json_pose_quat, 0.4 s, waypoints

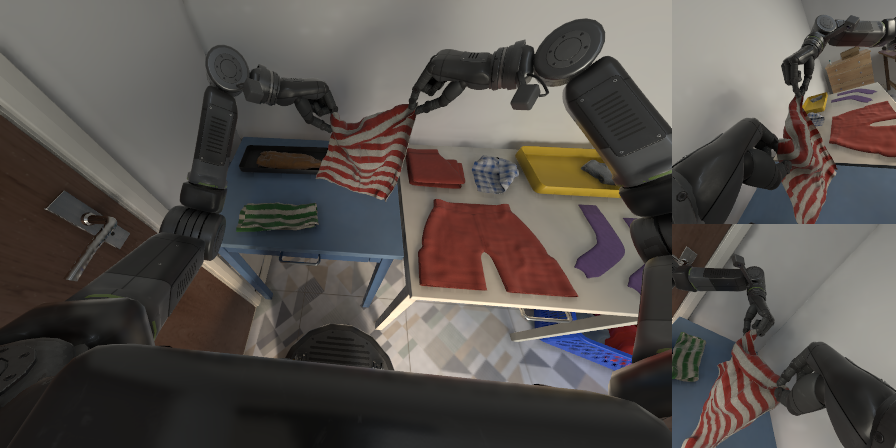R 565 -122 1108, 26 41 -87, 34 81 48, 0, tips 14 38 123, 17 52 124, 7 45 62, -11 43 55, -22 42 51. L 549 60 1059, 0 -48 -88, -52 75 -41, 0, tips 14 -44 122, 17 -53 124, 7 -45 62, -10 -43 56, -22 -42 51. Base. Head 5 55. Camera 83 6 1373, 54 5 -84, 9 -100 0
{"right": {"position": [0.565, -0.122, 1.108], "rotation": [0.088, 0.201, 0.947, 0.234], "gripper": 0.000, "thumb": [0.014, 0.038, 0.123], "index": [0.017, 0.052, 0.124], "middle": [0.007, 0.045, 0.062], "ring": [-0.011, 0.043, 0.055], "little": [-0.022, 0.042, 0.051]}, "left": {"position": [0.549, 0.060, 1.059], "rotation": [0.068, 0.261, -0.933, 0.240], "gripper": 0.000, "thumb": [0.014, -0.044, 0.122], "index": [0.017, -0.053, 0.124], "middle": [0.007, -0.045, 0.062], "ring": [-0.010, -0.043, 0.056], "little": [-0.022, -0.042, 0.051]}, "base": [0.000, 0.000, 0.000], "head": [0.087, 0.958]}

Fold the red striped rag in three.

{"right": {"position": [0.565, -0.129, 1.102], "rotation": [0.106, 0.199, 0.948, 0.225], "thumb": [0.017, 0.053, 0.118], "index": [0.019, 0.040, 0.119], "middle": [0.006, 0.045, 0.062], "ring": [-0.011, 0.044, 0.055]}, "left": {"position": [0.560, 0.064, 1.080], "rotation": [-0.047, 0.227, -0.951, 0.205], "thumb": [0.020, -0.070, 0.107], "index": [0.023, -0.024, 0.107], "middle": [0.006, -0.045, 0.063], "little": [-0.021, -0.041, 0.051]}}
